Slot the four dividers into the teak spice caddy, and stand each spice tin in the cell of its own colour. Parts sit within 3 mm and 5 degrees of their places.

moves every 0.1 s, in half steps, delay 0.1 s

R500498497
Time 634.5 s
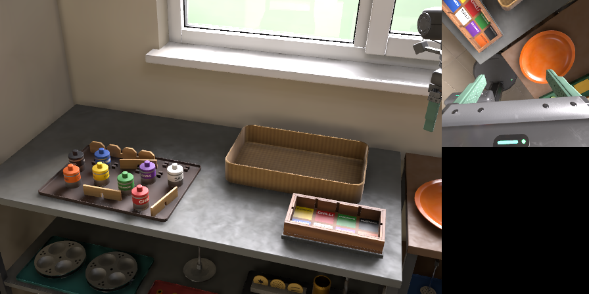C531 R626637505500600500572500569110e627541420

B501501499
B502505497
R499500499 B504511493
B506516490
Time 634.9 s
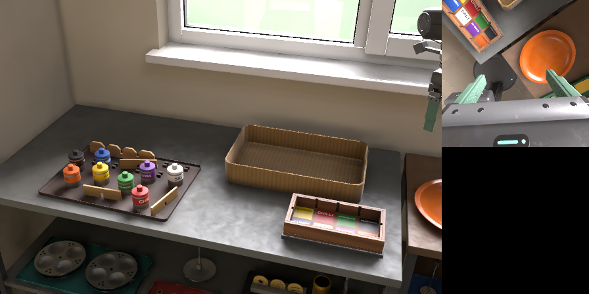C531 R626637504500600500573500569110e627541419

B508521487
B511525483
B513530480
B514535477
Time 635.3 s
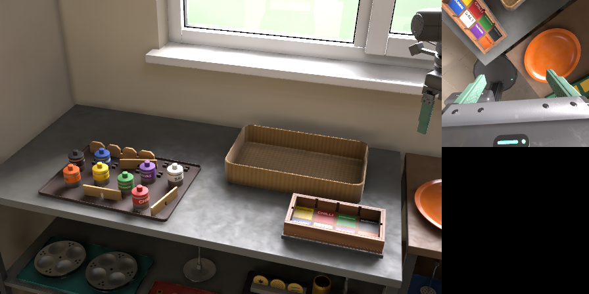C531 R622637501500600500576500565110e619541417

B516539475
B518543472
B520547470
B521550467
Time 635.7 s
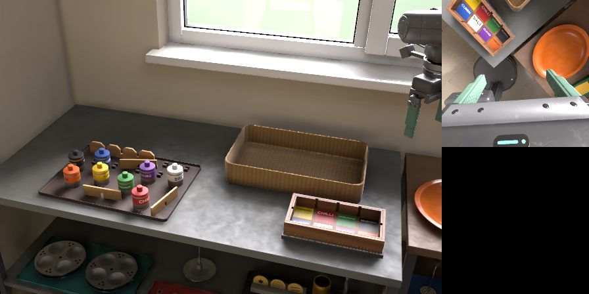C531 R613637496500600500581500559110e605541412

B523553465
B524556463
B526559461
B527561460
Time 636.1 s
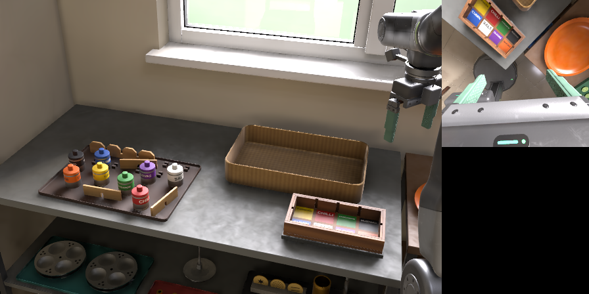C531 R599637489500600500588500548110e578541407

B527562459
B528564458
B529565457
B529566456
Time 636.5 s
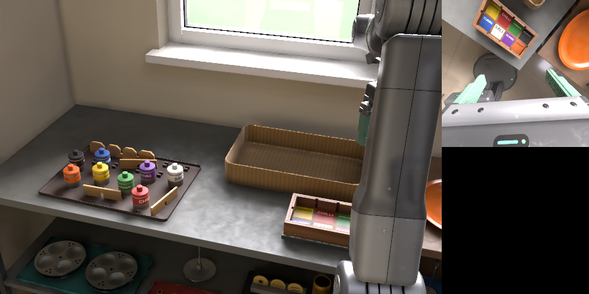C531 R586637484500600500593500538110e559541405

B529566456
B529566456
B529566457
B528565457
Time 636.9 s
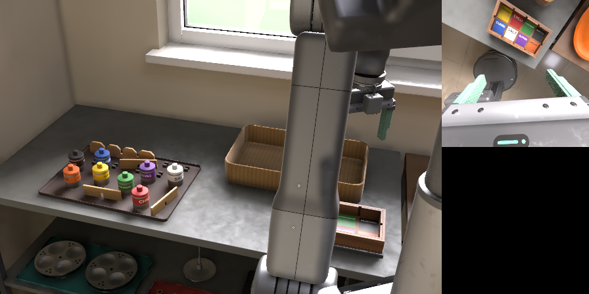C531 R570637481500600500597500525110e533541406

B528563458
B527562459
B526560461
B525558462
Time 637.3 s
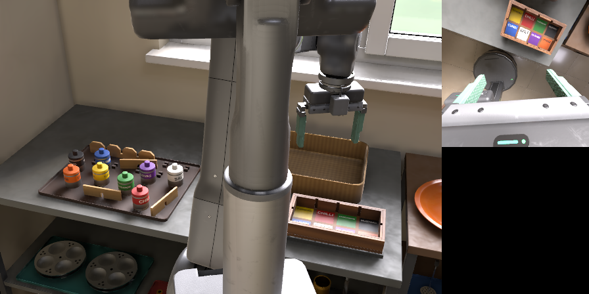C531 R552637480500600500599500511110e502541412

B524555464
B522552466
B520549468
B519545470
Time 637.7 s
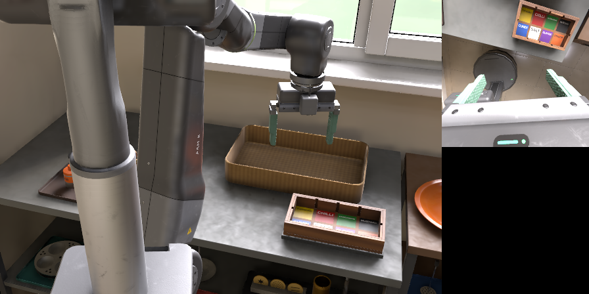C531 R541637481500600500600500501110e486541417

B518541473
B516537476
B514533478
B511528481
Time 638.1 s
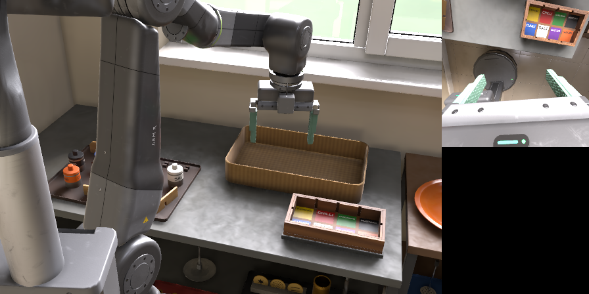C531 R530637483500600500600500492110e468541425

B509524485
B508519488
B506514491
B503508494
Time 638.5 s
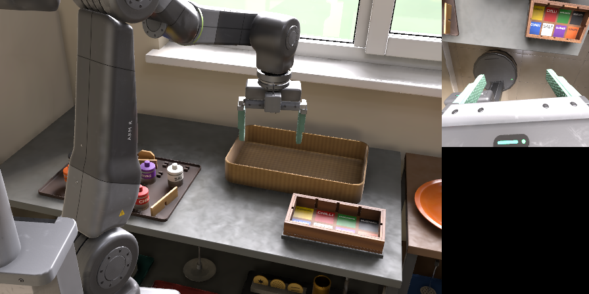C531 R525637484500600500599500488110e461541429

B501503497
hold
hold
hold
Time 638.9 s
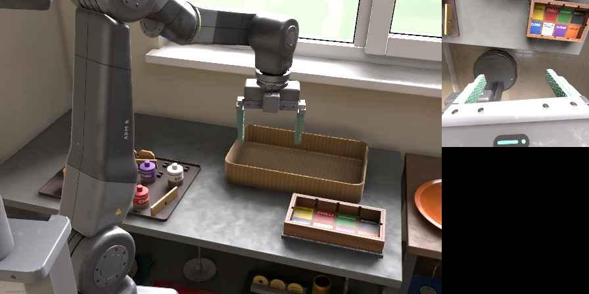C531 R525637483500600500599500488110e460541429

hold
R485504513500510500460
R468512528500522500460
R449520545500526500460
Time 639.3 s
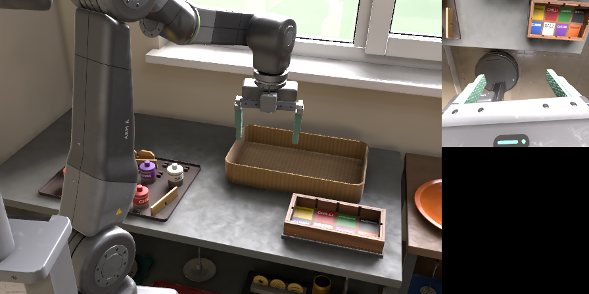C531 R522638487500600500598500480110e460541430

R435526560500528500500
R428528570500528500500
R425530572500530500460
R424530571501532501460
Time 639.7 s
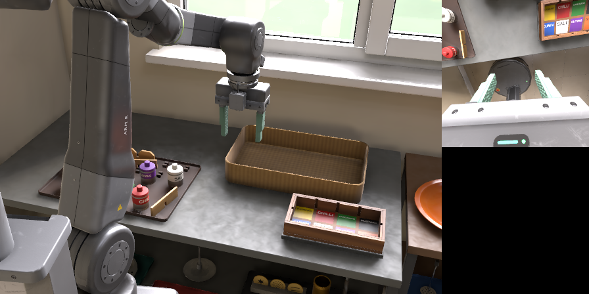C531 R509644499500600499592499461070e458542435

R424532571501532501460
R424530571503534500460
R424530571503536500500
R424530571501536501500
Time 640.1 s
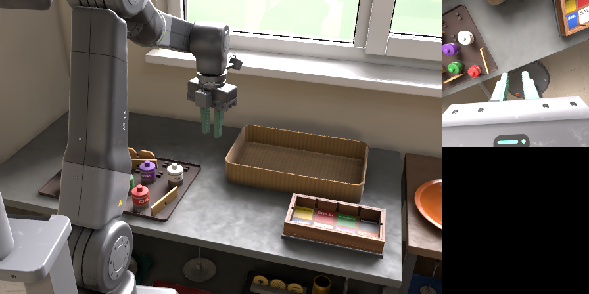C531 R491652518500600500577500436024e454546447

R425530572500536500500
R425530572500536500500
R424530571501536501500
R425530570501536501500
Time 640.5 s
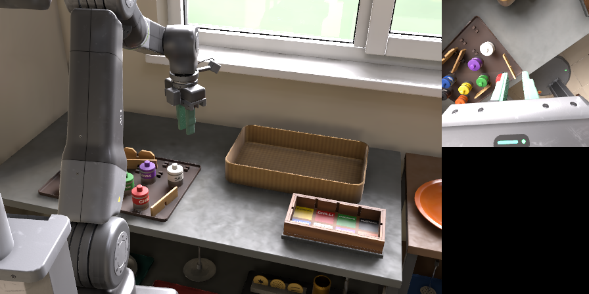C531 R476658532500600499559499420024e450550457

R425530570501538501500
R425530570503538500500
R427530571503536500500
R427530571501536501500
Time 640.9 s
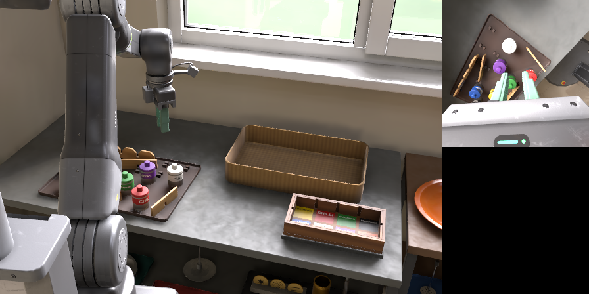C531 R457666551500600500531500405024e442559473

R427532571500536500500
R424530571500534500500
R425530570501532501500
R428532570501532501500
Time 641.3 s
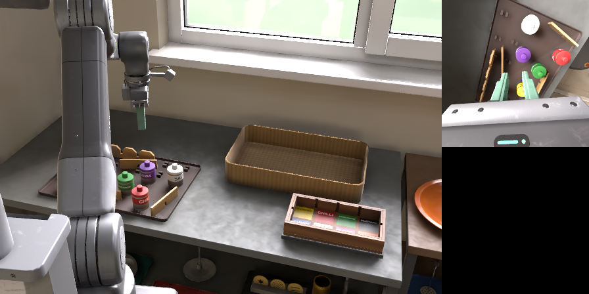C531 R443672565500600499508499400024e436568483

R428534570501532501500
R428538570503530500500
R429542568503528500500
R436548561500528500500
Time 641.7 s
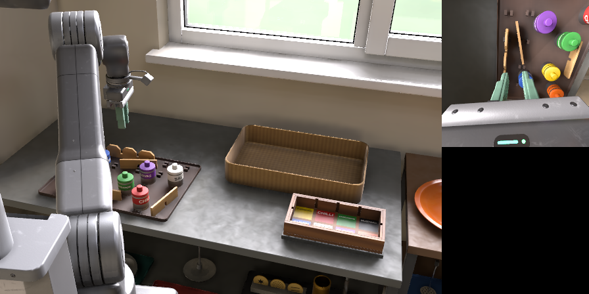C531 R427681581500600500484500401024e427583494

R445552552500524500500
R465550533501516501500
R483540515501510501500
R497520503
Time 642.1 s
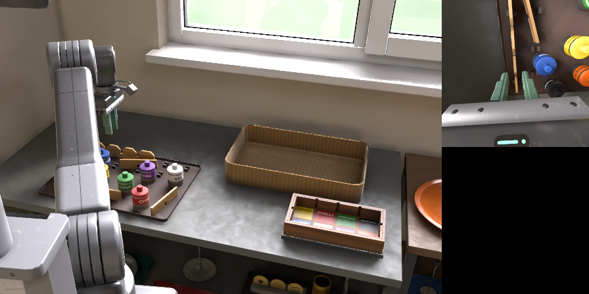C531 R416693592500600499468499405024e420603504

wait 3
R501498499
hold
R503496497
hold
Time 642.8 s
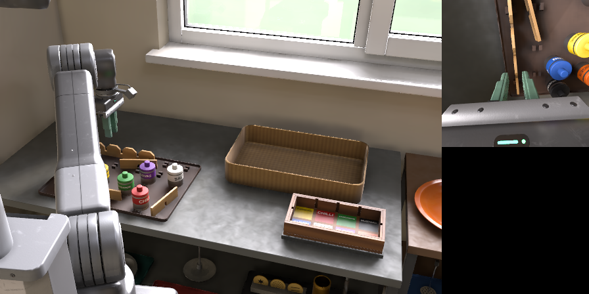C531 R416694592500600500467500405024e420604504

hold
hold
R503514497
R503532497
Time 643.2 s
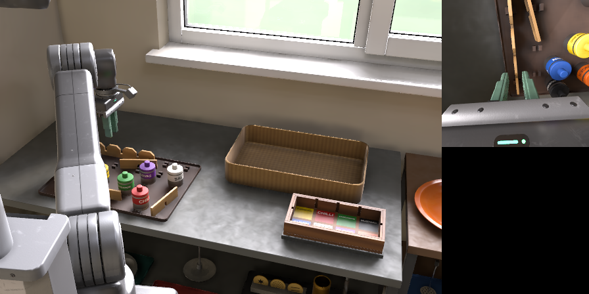C531 R416695592500600500467500405024e420604505

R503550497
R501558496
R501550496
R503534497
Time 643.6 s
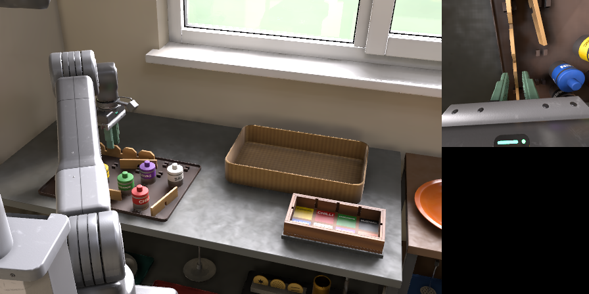C531 R416706591500600499467499405024e420608506

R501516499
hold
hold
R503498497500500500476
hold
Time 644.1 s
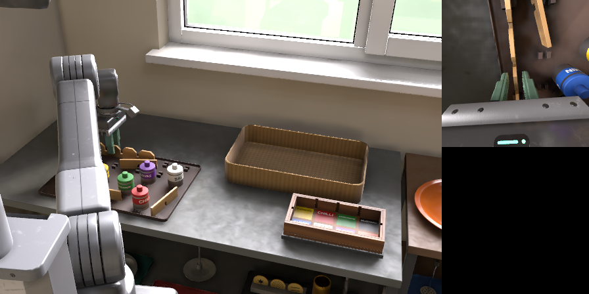C531 R416709591500600500467500405024e419611507

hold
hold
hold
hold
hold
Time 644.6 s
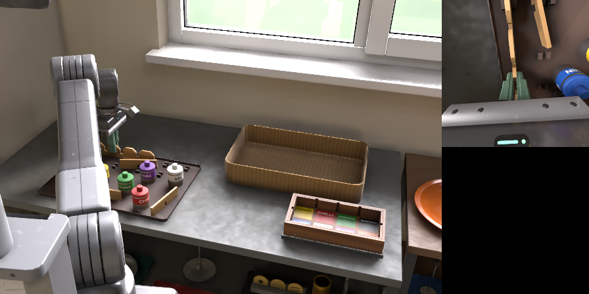C531 R417709591500600499467500405005e419611507

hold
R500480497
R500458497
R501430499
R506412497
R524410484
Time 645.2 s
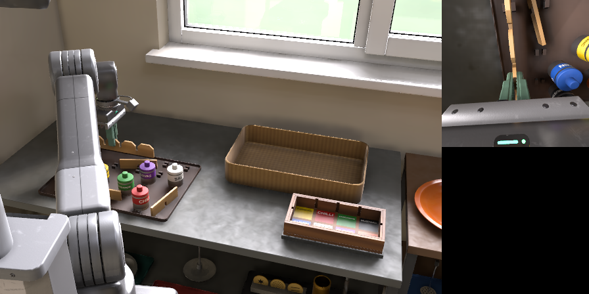C531 R416698591500600500467500405005e420604504

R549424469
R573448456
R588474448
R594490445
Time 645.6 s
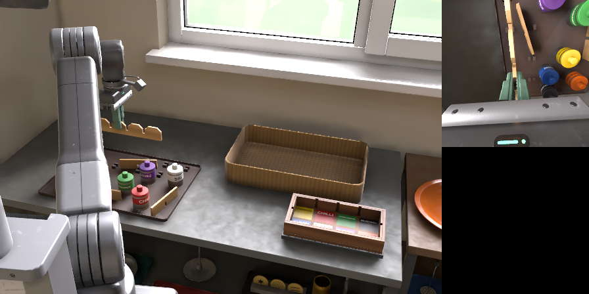C531 R426685585500600500467500405005e426591499

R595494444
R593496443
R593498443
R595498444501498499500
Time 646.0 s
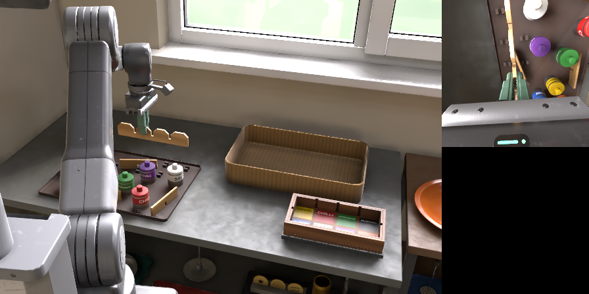C531 R447683573500600500467500405005e436579493

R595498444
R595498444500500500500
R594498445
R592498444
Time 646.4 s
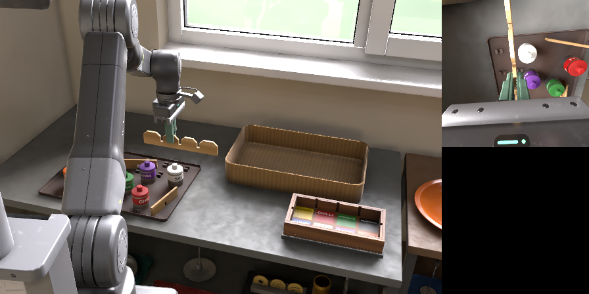C531 R470683559500600500468500405005e450571485

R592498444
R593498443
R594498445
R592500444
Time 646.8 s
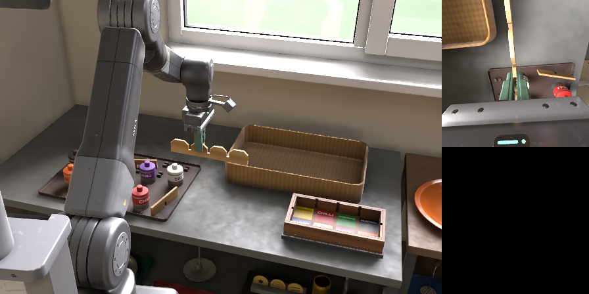C531 R491683547500600500468500405005e461567480

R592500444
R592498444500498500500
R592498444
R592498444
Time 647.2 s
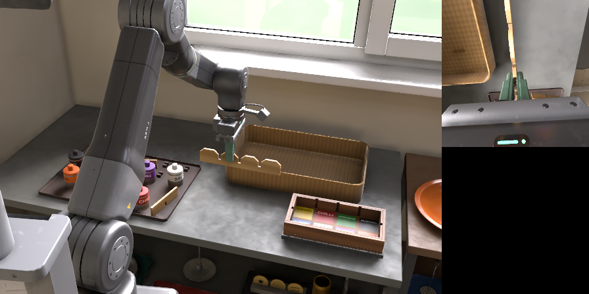C531 R509684536499600500469500405005e469566476

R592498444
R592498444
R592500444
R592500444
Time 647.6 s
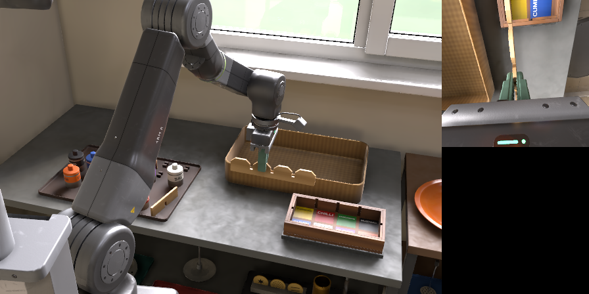C531 R533684522499600500469500405005e483567470

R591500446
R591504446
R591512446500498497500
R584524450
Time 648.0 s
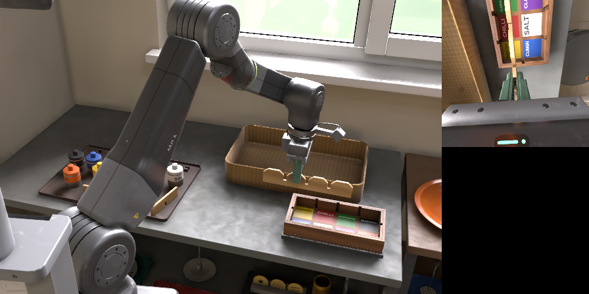C531 R554685510499600500469500405005e495571465

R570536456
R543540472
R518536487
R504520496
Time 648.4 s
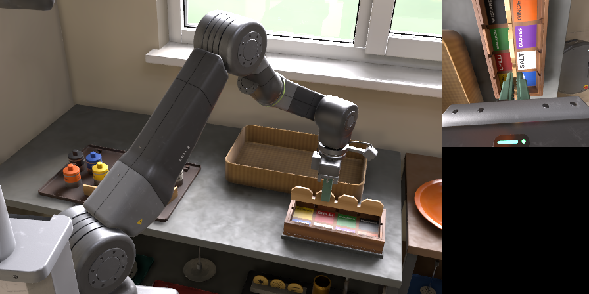C531 R566692502500600500470500405005e503576465

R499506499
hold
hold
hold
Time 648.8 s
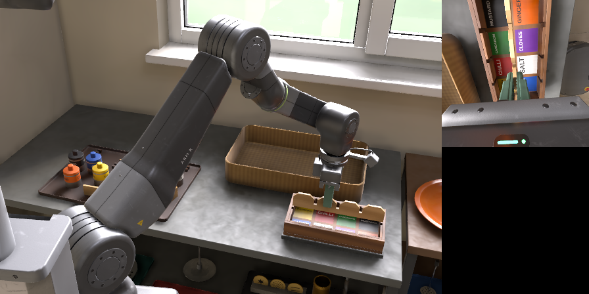C531 R567695502500600500470500405005e504578465

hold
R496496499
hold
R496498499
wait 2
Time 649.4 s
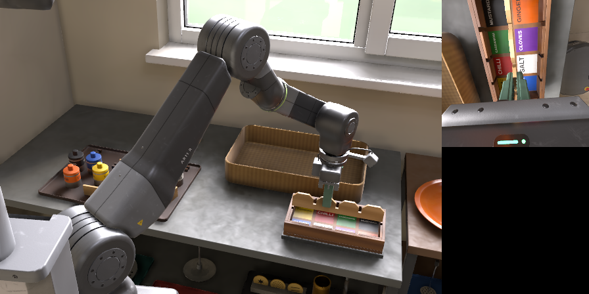C531 R567695502500600500470500405005e504578465

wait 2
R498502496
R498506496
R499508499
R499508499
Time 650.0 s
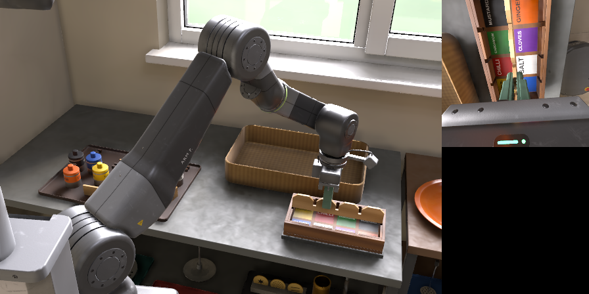C531 R567696502500600500470500405005e504578465

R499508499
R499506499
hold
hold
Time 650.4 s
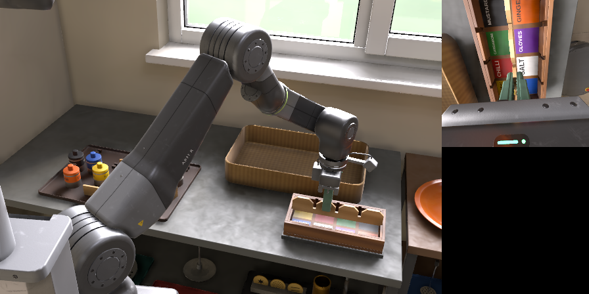C531 R567698502500600500470500405005e505580466

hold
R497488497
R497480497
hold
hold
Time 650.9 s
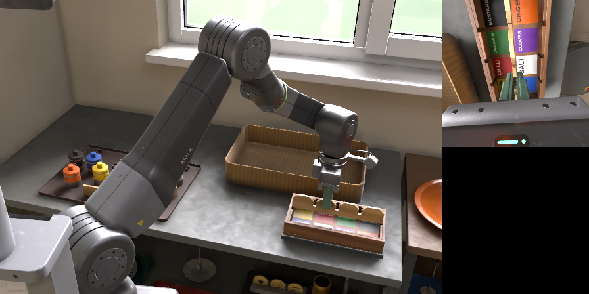C531 R567696502500600500470500405005e504578465

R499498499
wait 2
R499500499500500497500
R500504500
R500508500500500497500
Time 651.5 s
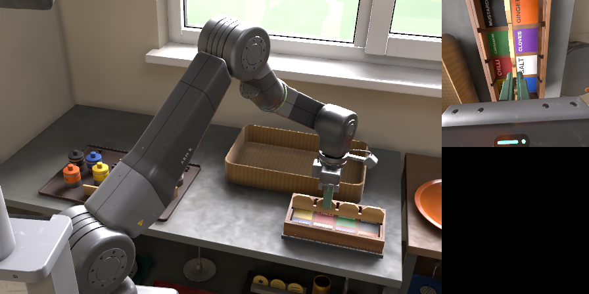C531 R567696502501600500470500405005e504578466

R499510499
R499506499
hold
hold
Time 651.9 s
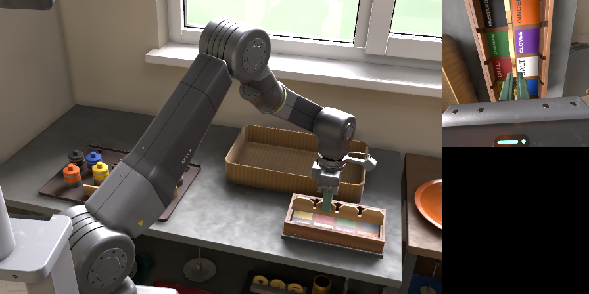C531 R567698502502600500470501405005e505579466

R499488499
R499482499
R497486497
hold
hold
